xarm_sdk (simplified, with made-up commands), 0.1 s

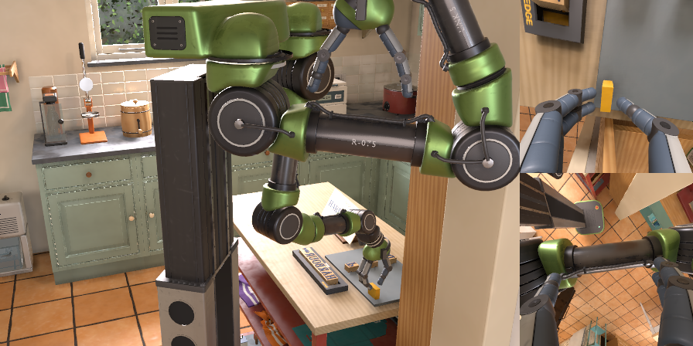R 263 -216 1634, 0 0 -100, 100 0 0, 126, tips 0 -75 146, 12 74 147, -12 74 147. L 276 467 882, -1 -1 -100, 77 63 -2, 29, tips 0 23 145, 12 -22 146, -12 -23 146. Base. Camera 342 -1083 1791, -26 91 -33, 96 27 -1
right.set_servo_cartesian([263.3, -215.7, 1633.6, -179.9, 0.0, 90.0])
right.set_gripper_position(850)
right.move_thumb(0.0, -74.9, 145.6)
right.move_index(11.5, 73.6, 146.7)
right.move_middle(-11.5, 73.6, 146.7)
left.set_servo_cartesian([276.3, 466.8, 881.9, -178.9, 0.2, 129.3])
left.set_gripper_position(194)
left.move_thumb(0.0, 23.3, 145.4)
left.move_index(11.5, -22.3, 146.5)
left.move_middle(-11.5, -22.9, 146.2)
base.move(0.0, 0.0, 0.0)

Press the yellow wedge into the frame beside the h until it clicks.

right.set_servo_cartesian([263.3, -215.6, 1633.6, -179.9, 0.1, 90.0])
left.set_servo_cartesian([276.4, 466.6, 872.7, -178.9, 0.2, 129.6])
left.set_gripper_position(56)
left.move_thumb(0.0, 13.1, 145.4)
left.move_index(11.5, -11.8, 146.4)
left.move_middle(-11.5, -11.7, 146.3)
base.move(0.2, 0.0, 0.0)
